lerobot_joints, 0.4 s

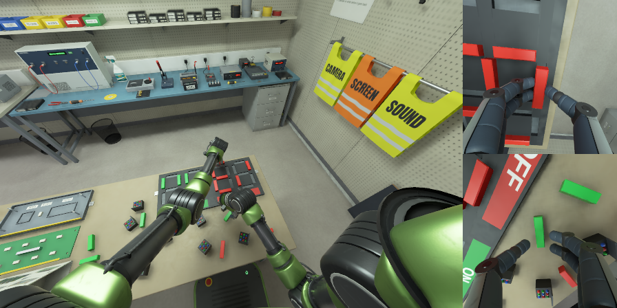R joints -24 -14 124 13 -72 161, 388 -57 850, 0 0 -100, -72 -69 0, 30, tips 0 -24 145, 12 23 147, -12 23 146. L joints -26 43 44 -24 -53 -142, 712 -50 839, 0 0 -100, 100 6 0, 13, tips 0 15 145, 12 -15 146, -12 -16 146. Torso joints 624. Base. Camera 110 -15 1626, 63 -12 -76, -19 -98 0
{"right_j1.pos": -24.5, "right_j2.pos": -14.2, "right_j3.pos": 124.0, "right_j4.pos": 12.8, "right_j5.pos": -71.7, "right_j6.pos": 160.8, "right_grip.pos": 24, "right_thumb_x.pos": 0.0, "right_thumb_y.pos": -24.2, "right_thumb_z.pos": 145.3, "right_index_x.pos": 11.5, "right_index_y.pos": 23.3, "right_index_z.pos": 146.9, "right_middle_x.pos": -11.5, "right_middle_y.pos": 22.8, "right_middle_z.pos": 146.4, "left_j1.pos": -26.2, "left_j2.pos": 43.1, "left_j3.pos": 44.1, "left_j4.pos": -23.7, "left_j5.pos": -53.5, "left_j6.pos": -141.8, "left_grip.pos": 10, "left_thumb_x.pos": 0.0, "left_thumb_y.pos": 14.8, "left_thumb_z.pos": 144.9, "left_index_x.pos": 11.5, "left_index_y.pos": -15.1, "left_index_z.pos": 146.3, "left_middle_x.pos": -11.5, "left_middle_y.pos": -15.9, "left_middle_z.pos": 146.3, "t1.pos": 624.0, "forward.pos": 0.0, "left.pos": 0.0, "turn_left.pos": 0.0}

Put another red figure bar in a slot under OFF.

{"right_j1.pos": -24.8, "right_j2.pos": -14.9, "right_j3.pos": 121.0, "right_j4.pos": 12.9, "right_j5.pos": -68.1, "right_j6.pos": 160.3, "right_grip.pos": 24, "right_thumb_x.pos": 0.0, "right_thumb_y.pos": -24.2, "right_thumb_z.pos": 145.2, "right_index_x.pos": 11.5, "right_index_y.pos": 22.8, "right_index_z.pos": 146.8, "right_middle_x.pos": -11.5, "right_middle_y.pos": 22.9, "right_middle_z.pos": 146.3, "left_j1.pos": -26.0, "left_j2.pos": 43.6, "left_j3.pos": 41.3, "left_j4.pos": -24.3, "left_j5.pos": -51.6, "left_j6.pos": -140.0, "left_grip.pos": 0, "left_thumb_x.pos": 0.0, "left_thumb_y.pos": 5.5, "left_thumb_z.pos": 141.7, "left_index_x.pos": 11.5, "left_index_y.pos": -5.8, "left_index_z.pos": 143.1, "left_middle_x.pos": -11.5, "left_middle_y.pos": -7.7, "left_middle_z.pos": 143.7, "t1.pos": 624.0, "forward.pos": 0.0, "left.pos": -0.1, "turn_left.pos": 0.0}
